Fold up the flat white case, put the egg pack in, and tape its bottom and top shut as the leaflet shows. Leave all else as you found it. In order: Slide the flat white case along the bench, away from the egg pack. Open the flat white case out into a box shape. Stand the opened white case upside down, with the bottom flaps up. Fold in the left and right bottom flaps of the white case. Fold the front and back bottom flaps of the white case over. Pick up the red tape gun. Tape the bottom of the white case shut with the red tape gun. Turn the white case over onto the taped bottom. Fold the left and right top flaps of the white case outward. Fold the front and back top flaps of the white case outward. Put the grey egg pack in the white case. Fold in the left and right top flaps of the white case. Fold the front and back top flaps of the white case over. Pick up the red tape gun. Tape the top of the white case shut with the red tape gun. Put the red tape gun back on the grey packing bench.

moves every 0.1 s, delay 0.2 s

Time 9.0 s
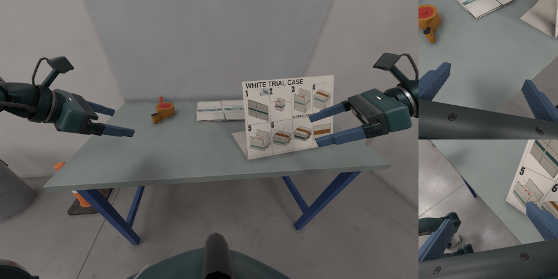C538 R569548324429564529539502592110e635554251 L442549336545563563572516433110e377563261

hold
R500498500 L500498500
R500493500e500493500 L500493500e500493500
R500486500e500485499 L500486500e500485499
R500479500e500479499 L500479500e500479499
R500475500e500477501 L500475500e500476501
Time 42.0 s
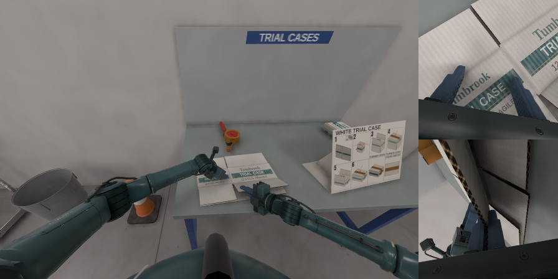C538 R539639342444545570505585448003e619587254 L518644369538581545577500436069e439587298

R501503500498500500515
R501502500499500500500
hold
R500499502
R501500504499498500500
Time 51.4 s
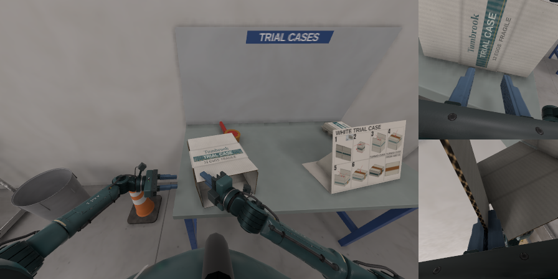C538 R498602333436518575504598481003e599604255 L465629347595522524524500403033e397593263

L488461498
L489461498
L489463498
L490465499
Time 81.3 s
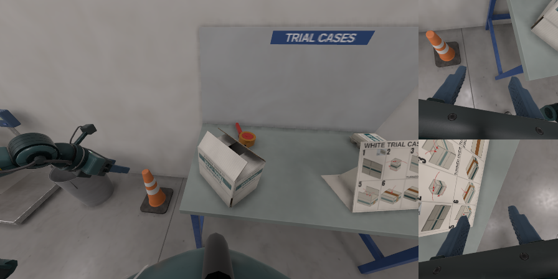C538 R687563302530594516546500411060e640534233 L425593334527582551589500454066e370540240

B500471573
B499469576
B499468578
B500467582
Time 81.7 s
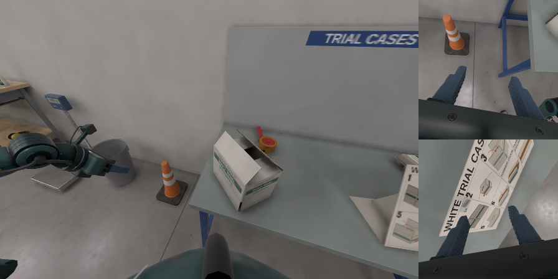C538 R687563302530594516546500411060e640534233 L425593334527582551589500454066e371540239

B500467582
B500467583
B500466584
B499467582
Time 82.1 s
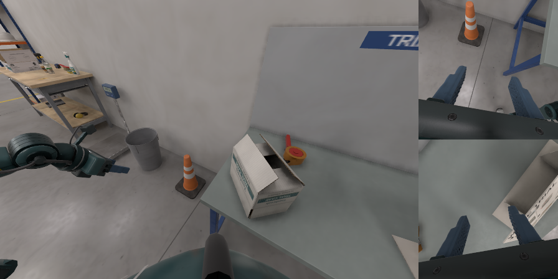C538 R687563302530594516546500411060e640534234 L425593334527582551589500454066e371540239

B499468581
B500469578
B500469575
B499470573
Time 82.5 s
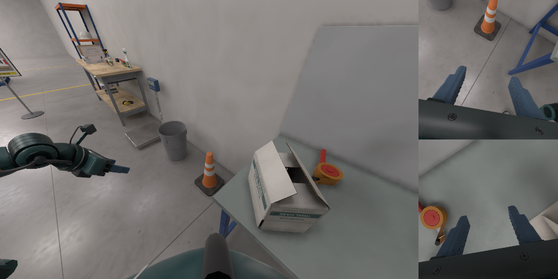C538 R687563302530594516546500411060e640534234 L425593334527582551589500454066e371540240

B499473568
B499475563
B500477557
B500479551
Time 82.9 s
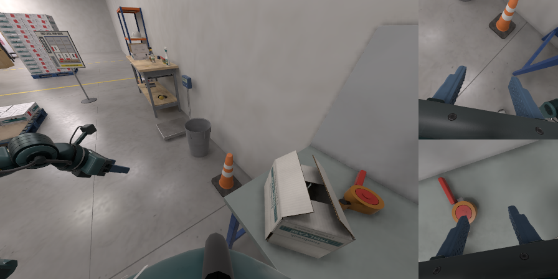C538 R687563302530594516546500411060e640534233 L425593334527582551589500454066e370540240

B499482545
B499485538
B499488530
B499491522
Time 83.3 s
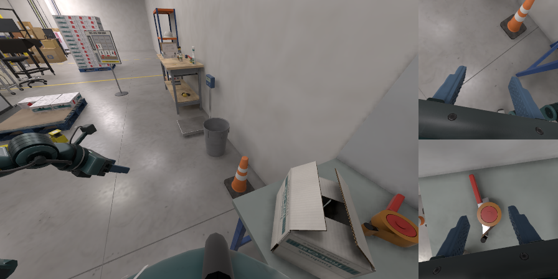C538 R687564302530594516546500411060e639534231 L425593334527582551589500454066e370540242

B499494515
B500497508
hold
hold
